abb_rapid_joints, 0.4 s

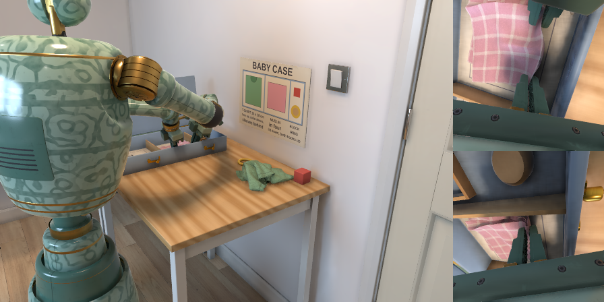R joints 63 26 -54 59 -134 93 31, 599 -195 37, 3 36 -93, -61 -73 -30, 6. L joints 67 -22 -80 45 63 -97 56, 524 -137 39, 35 9 -93, -63 -72 -30, 5. Torso joints 300. Base. Camera -830 -718 592, 90 23 -36, 25 -97 0
T_ROB_R: MoveAbsJ [62.8,26.5,-54.1,58.6,-134.4,93.0,30.6], vmax, fine, tool0;
T_ROB_R: g_MoveTo 6.1;
T_ROB_L: MoveAbsJ [67.5,-22.2,-80.1,45.0,62.7,-97.3,55.6], vmax, fine, tool0;
T_ROB_L: g_MoveTo 4.9;
Set_torso [299.9];
Set_base [0.0,0.0,0.0];

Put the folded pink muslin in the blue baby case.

T_ROB_R: MoveAbsJ [63.1,26.7,-54.2,59.2,-134.4,93.5,30.8], vmax, fine, tool0;
T_ROB_R: g_MoveTo 16.1;
T_ROB_L: MoveAbsJ [67.6,-21.9,-79.7,46.1,63.2,-98.6,56.3], vmax, fine, tool0;
T_ROB_L: g_MoveTo 20.7;
Set_base [0.1,0.1,0.0];
